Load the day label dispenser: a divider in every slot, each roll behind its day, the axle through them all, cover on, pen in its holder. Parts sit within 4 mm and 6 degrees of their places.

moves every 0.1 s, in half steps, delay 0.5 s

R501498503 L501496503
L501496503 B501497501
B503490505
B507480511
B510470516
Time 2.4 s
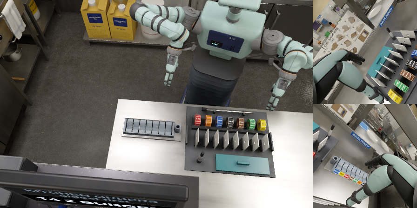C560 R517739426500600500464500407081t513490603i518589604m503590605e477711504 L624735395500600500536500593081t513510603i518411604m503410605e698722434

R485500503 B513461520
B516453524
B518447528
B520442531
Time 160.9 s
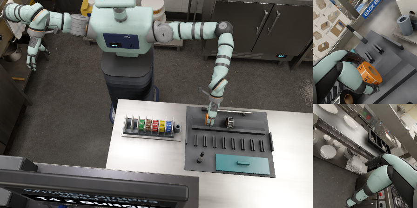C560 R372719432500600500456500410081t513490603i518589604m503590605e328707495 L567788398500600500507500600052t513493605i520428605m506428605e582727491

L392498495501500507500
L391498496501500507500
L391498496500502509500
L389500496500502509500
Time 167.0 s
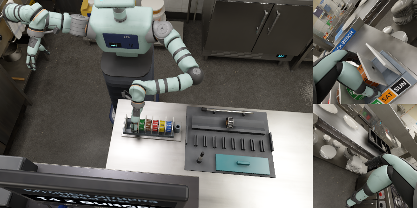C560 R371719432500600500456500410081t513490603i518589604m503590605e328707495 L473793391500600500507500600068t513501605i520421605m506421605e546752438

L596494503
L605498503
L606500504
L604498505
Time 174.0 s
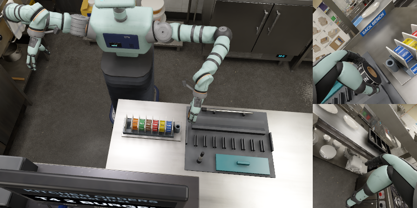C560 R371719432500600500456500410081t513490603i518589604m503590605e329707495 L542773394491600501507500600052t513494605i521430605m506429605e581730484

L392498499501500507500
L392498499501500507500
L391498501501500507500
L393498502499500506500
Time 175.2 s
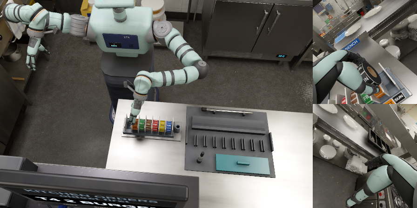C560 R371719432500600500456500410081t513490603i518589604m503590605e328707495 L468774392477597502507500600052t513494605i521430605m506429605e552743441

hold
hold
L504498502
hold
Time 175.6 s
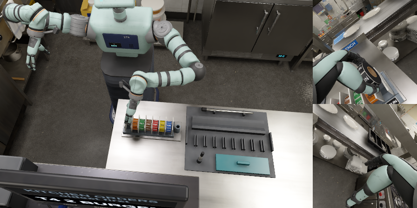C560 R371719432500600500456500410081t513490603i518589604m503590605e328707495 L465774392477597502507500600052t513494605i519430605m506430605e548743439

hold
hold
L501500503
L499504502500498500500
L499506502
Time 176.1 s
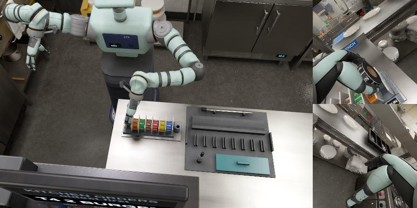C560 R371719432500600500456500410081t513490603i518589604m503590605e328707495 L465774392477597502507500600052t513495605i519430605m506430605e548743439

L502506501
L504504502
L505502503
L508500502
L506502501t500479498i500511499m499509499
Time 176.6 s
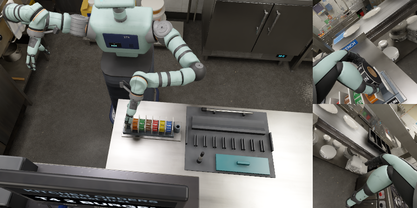C560 R371719432500600500456500410081t513490603i518589604m503590605e328707495 L466775392477597502507500600052t513495605i519430605m506430605e548744439

L499504502498498490500
L494508503498498478500
L486512504497500471500
L485514503498500470500
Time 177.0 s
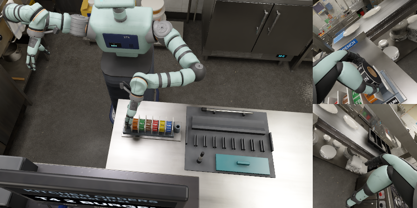C560 R371719432500600500456500410081t513490603i518589604m503590605e328707495 L466777392477597502506500600052t513495605i519430605m506430605e548745439

L489520503500500479500
L495526504498500490500
L501538503
L504546502
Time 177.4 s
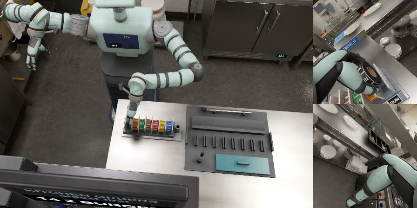C560 R371719432500600500456500410081t513490603i518589604m503590605e328707495 L466778392482598501505500600052t513494605i520430605m505429605e545744437

L504542502
L501532503
L501514503
L501502503
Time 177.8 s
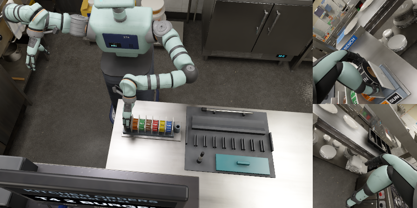C560 R371719432500600500456500410081t513490603i518589604m503590605e328707495 L464784392500600500505500600052t512494605i520430605m505429605e538743434

hold
hold
hold
Lt501484499i499508499m500507499
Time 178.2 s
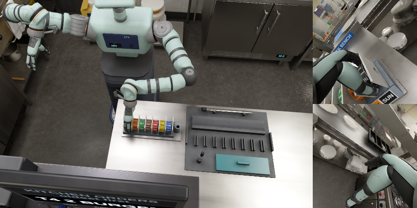C560 R371719432500600500456500410081t513490603i518589604m503590605e328707495 L464793392500600500505500600052t512494605i520430605m505429605e538749434

Lt500495500i500503500m500503500
Lt500501500i500499500m500499500
Lt500501500i500499500m500499500
Lt500501500i500498500m500498500
Lt500502500i500498500m500497500
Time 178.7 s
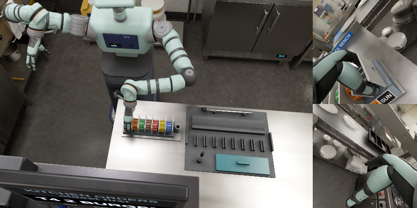C560 R371719432500600500456500410081t513490603i518589604m503590605e328707495 L464794392500600500505500600052t512494605i520430605m505429605e538749434

Lt500506500i500492500m500493500
Li500492500
Lt500503500i500495500
Lt501500500
L502492501
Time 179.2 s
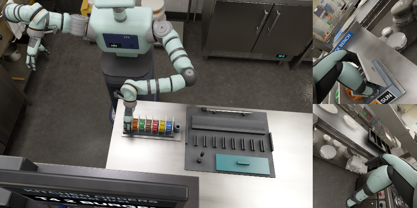C560 R371719432500600500456500410081t513490603i518589604m503590605e328707495 L464794392500600500505500600056t512497605i520428605m505427606e538749434

L502464501t500499500
L501436503
L500426504
L503432504
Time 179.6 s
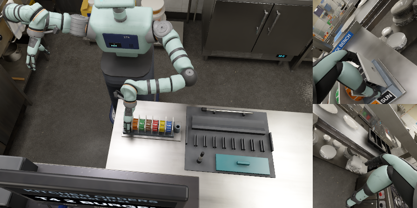C560 R371719432500600500456500410081t513490603i518589604m503590605e328707495 L464794392500600500505500600069t512502605i520420606m505421606e538749434

L504458502
L502484501
hold
L501498503
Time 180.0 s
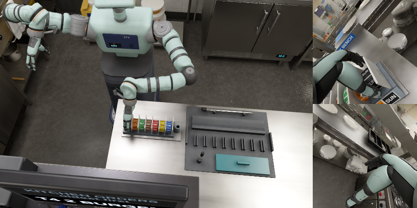C560 R371719432500600500456500410081t513490603i518589604m503590605e328707495 L464787392500600500505500600068t513501605i520420606m505421606e538745434

hold
Lt500501500i499499500m500505499
Lt500504500i497495500m499520493
Lt500507499i494493499m499538475
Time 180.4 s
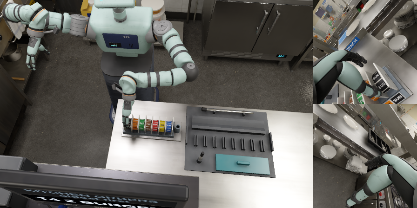C560 R371719432500600500456500410081t513490603i518589604m503590605e328707495 L464778392500600500505500600068t513501605i520420606m505421606e538739434

Lt500508498i494493498m500534464
Lm501520467
Lm501506482
Lm501502492
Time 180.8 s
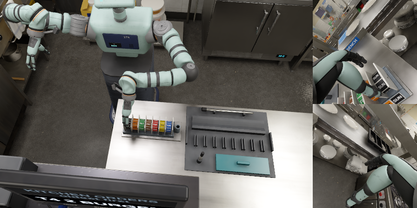C560 R371719432500600500456500410081t513490603i518589604m503590605e328707495 L464778392500600500505500600067t513502605i520419606m505424605e538739434

hold
hold
hold
hold
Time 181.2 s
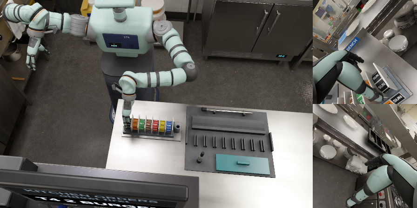C560 R371719432500600500456500410081t513490603i518589604m503590605e328707495 L464778392500600500505500600060t512509603i513411604m505462567e538739434

L535498507t500492501i499509500
L569498514t501488497i500515492
L593498520t500484490i500516488
L605498520500502500500t500487487i501511488
L609498521t500489490i501510494
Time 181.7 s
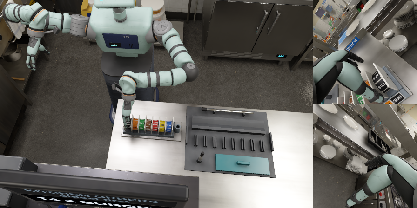C560 R371719432500600500456500410081t513490603i518589604m503590605e328707495 L464778392500600500505500600060t512510603i513411604m506464563e538739434

L609498521t501489495i501510498
L607498520t501490498i501510500
L605498520t500495500i500505500
L605498520i500504500
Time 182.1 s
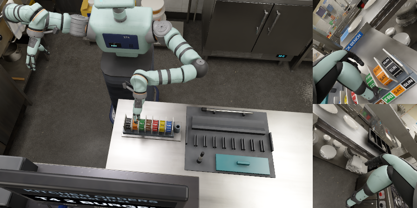C560 R371719432500600500456500410081t513490603i518589604m503590605e328707495 L476778394500600499505501600040t513498600i513427597m506464563e550739440

L607498520
L609498521t500499500
L606498522t501496500
L604498521t500499499i500502499
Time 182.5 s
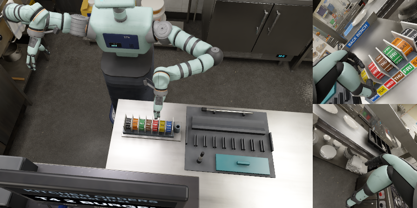C560 R371719432500600500456500410081t513490603i518589604m503590605e328707495 L503778399500600499506501600018t514483590i514441592m506464563e569737457

L605498520502502501500t501496498i501505498m500500498
L605498520t500500499i500501500m499500500
L606498522t500497499i500502499m500500499
L606498522t500500501i499497501m500500501
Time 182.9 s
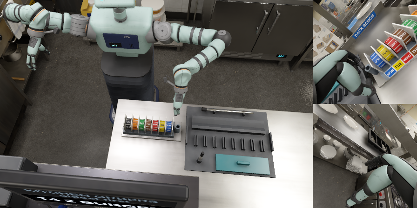C560 R371719432500600500456500410081t513490603i518589604m503590605e328707495 L527778404500600499506501600015t513481591i514443591m506464563e579731479

L604498521
L605500520
L604506521
L593528520
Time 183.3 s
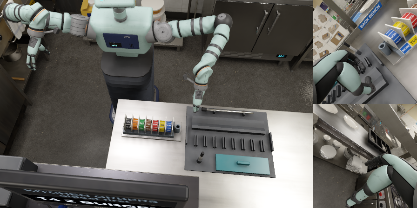C560 R371719432500600500456500410081t513490603i518589604m503590605e328707495 L547779408499600500507500600011t514478590i515446590m505464562e581720497

L577552516
L557562512
L536556508
L517532507
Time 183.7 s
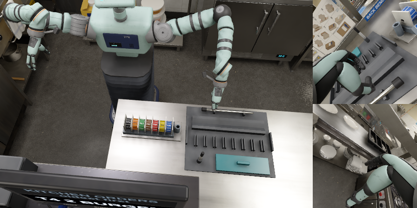C560 R371719432500600500456500410081t513490603i518589604m503590605e328707495 L571779412499600500507500600012t514478590i514444591m505464562e579715506

L504508505499500497500
hold
hold
hold
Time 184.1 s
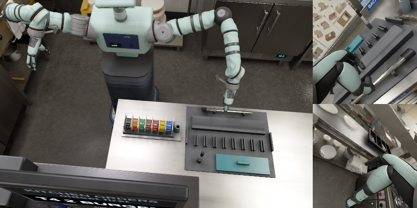C560 R371719432500600500456500410081t513490603i518589604m503590605e329707495 L589789416499600500507500600012t514478590i514443591m505464562e580717505

hold
L497496501
hold
L496496503
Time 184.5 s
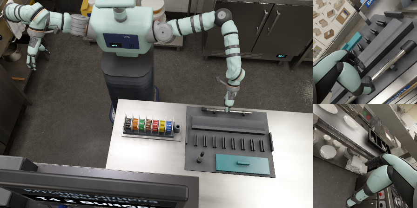C560 R371719432500600500456500410081t513490603i518589604m503590605e329707495 L591794416500600500507500600012t514478590i514443591m505464562e581719504

hold
hold
L499496502
L499506502
L499526502
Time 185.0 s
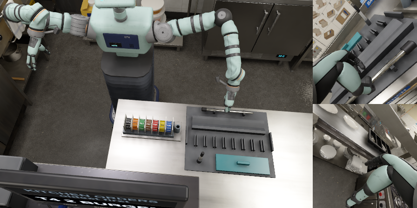C560 R371719432500600500456500410081t513490603i518589604m503590605e329707495 L591794416500600500507500600012t514478590i514443591m505464562e581719504

L501540503t500499500
L502542501t500497499i500503499m500500499
L500530500t500498500i500502500m500499500
Lt500498500
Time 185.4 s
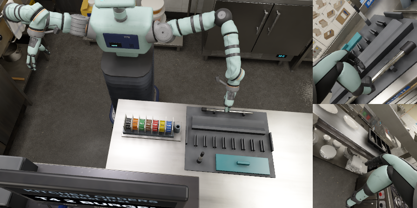C560 R371719432500600500456500410081t513490603i518589604m503590605e329707495 L591794416500600500507500600012t514478590i514443591m505464562e580719504

L498500504t501495498i501504498m500500498
L498496504t500501500i500501500m500501500
Lt500499499i500503499m500500499
Lt500501501i500500501m500500501
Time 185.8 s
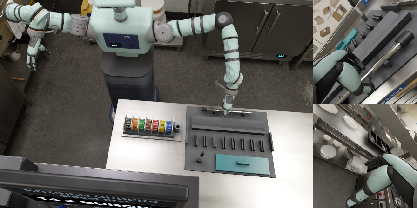C560 R371719432500600500456500410081t513490603i518589604m503590605e329707495 L591802416500600500507500600011t514477590i514444591m505464562e581721501

Lt500497501i500504501
Lt500497501
Lt500496500i500504500
Lt500499500i500505500
Lt501499499i501503499
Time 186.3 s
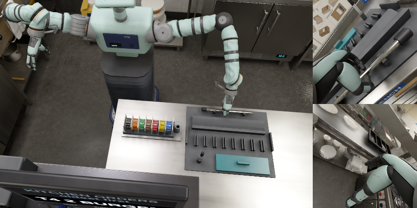C560 R371719432500600500456500410081t513490603i518589604m503590605e329707495 L591804416500600500507500600006t514475589i515448590m505464561e582722500

Lt501495497i501505496m500500498
Lt501491495i502507494m500500497
Li501507496
Lt501491496i501508496m500500497
hold
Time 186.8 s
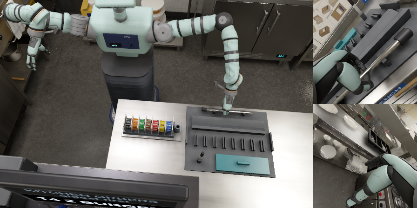C560 R371719432500600500456500410081t513490603i518589604m503590605e329707495 L591804416500600500507500600002t514472591i515450592m505464562e582722500

Lm500500497
hold
hold
L499482502m500500498
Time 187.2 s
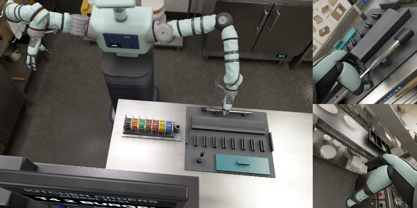C560 R372719432500600500456500410081t513490603i518589604m503590605e329707495 L591804416500600500507500600001t515471589i516452591m506464559e582722500

L499466502
L498452504
L498438504m500499498
L499432502
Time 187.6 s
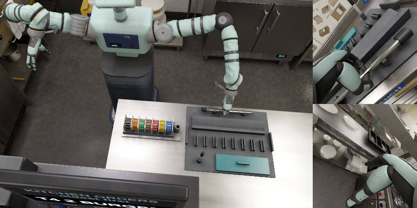C560 R371719432500600500456500410081t513490603i518589604m503590605e329707495 L591804416500600500507500600001t515471590i515452591m506464556e582722500

L497430501
L493432501
L482438500
L456456497
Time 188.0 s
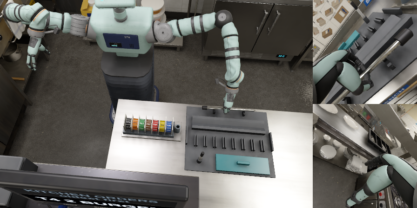C560 R372719432500600500456500410081t513490603i518589604m503590605e329707495 L591796416500600500507500600001t515471590i515452591m506463554e581720502

L430474495e499496506
L417488494
L411494493
L411496493
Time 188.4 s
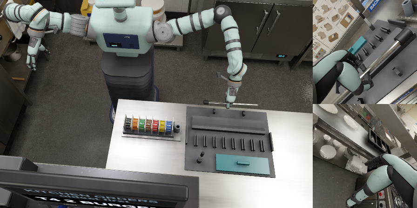C560 R372719432500600500456500410081t513490603i518589604m503590605e329707495 L590782416500600500507500600001t515471590i515452591m506462553e579716506

L412496492
L412498492
L411498493
L412496494
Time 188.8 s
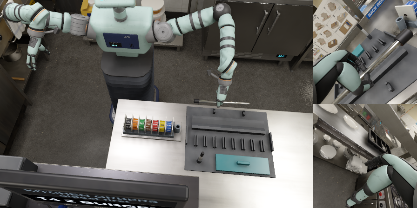C560 R371719432500600500456500410081t513490603i518589604m503590605e328706495 L575778414501600500507500600001t515471590i515452591m506462553e579714508

L412496494
L412496492
L412496492
L412496492
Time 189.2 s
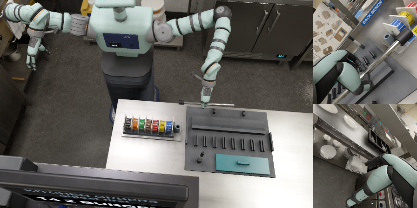C560 R371719432500600500456500410081t513490603i518589604m503590605e328707495 L555778412501600500507500600001t515471590i515452591m506462553e579715504

L413496493
L412498494e481540420
L411496493
L411496493
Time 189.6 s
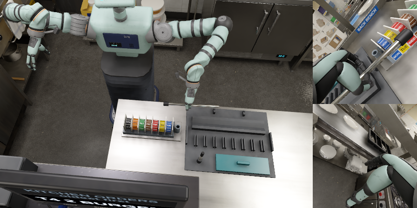C560 R371719432500600500456500410081t513490603i518589604m503590605e328707495 L536778409501600500507500600001t515471590i515452591m506462553e581722494

L412496494
L412496494
L413498493
L413498493
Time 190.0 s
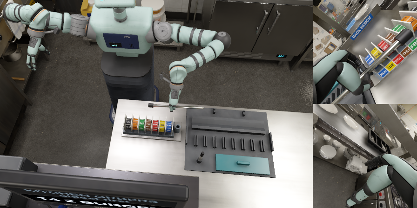C560 R371719432500600500456500410081t513490603i518589604m503590605e328707495 L517778407500600500507500600001t515471590i515452591m506462553e579732478

L414496495
L414496495
L412496494
L413496493
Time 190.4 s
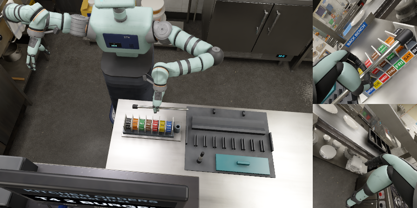C560 R371719432500600500456500410081t513490603i518589604m503590605e329707495 L497778405500600500507500600001t515471590i515452591m506462553e570738459

L415496493
L415496493
L415496493
L415496493
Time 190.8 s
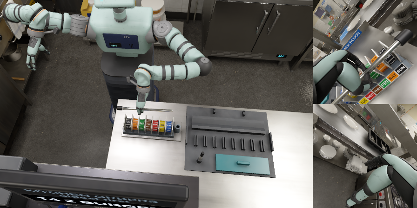C560 R371719432500600500456500410081t513490603i518589604m503590605e328707495 L480778403501600500507500600001t515471590i515452591m506462553e555740443

L415496493e413508481
L415496493
L415496493
L418498493
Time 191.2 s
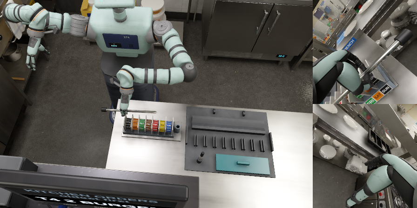C560 R371719432500600500456500410081t513490603i518589604m503590605e328707495 L461778400501600500507500600001t515471590i515452591m506462553e537739434

L418498493
L418496493
L424498494
L450516496
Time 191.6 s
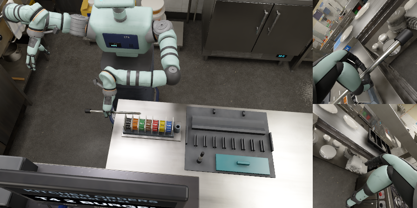C560 R371719432500600500456500410081t513490603i518589604m503590605e328706495 L441778398501600500507500600001t515471590i515452591m506462553e517739429

L479534498
L501550498
L510554498
L509534500
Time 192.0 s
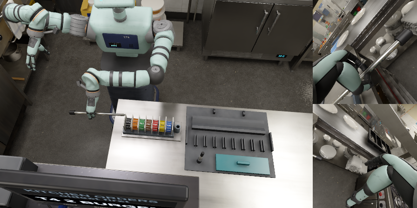C560 R371719432500600500456500410081t513490603i518589604m503590605e328707495 L420778396501600500507500600001t515471590i515452591m506462553e498739429

hold
hold
hold
hold
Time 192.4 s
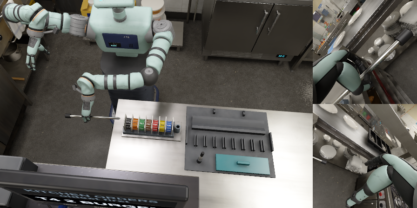C560 R371719432500600500456500410081t513490603i518589604m503590605e329706495 L415787395501600500507500600001t515471590i515452591m506462553e491744431

hold
L506496501
L508496502
hold
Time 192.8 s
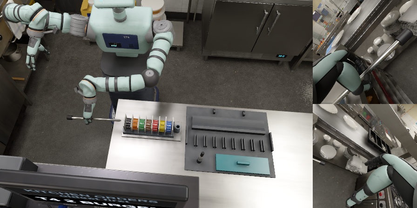C560 R371719432500600500456500410081t513490603i518589604m503590605e328707495 L415790395500600500507500600001t515471590i515452591m506462553e492747431

hold
L505520503
L510540503
L508528502
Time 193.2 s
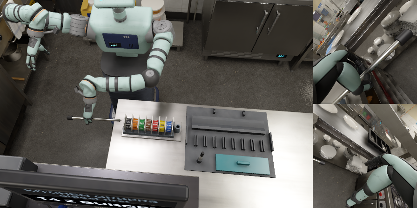C560 R371719432500600500456500410081t513490603i518589604m503590605e329706495 L416790395500600500507500600001t515471590i515452591m506462553e492747430

L506506501
L504498502
hold
hold
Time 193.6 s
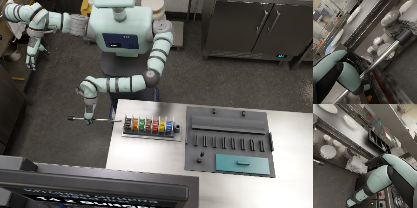C560 R371719432500600500456500410081t513490603i518589604m503590605e328706495 L416792395500600500507500600001t515471590i515452591m506462553e493748430

hold
L509496505501500503500
L517496507502500505500
L520494504500500504500t500492497i502509495
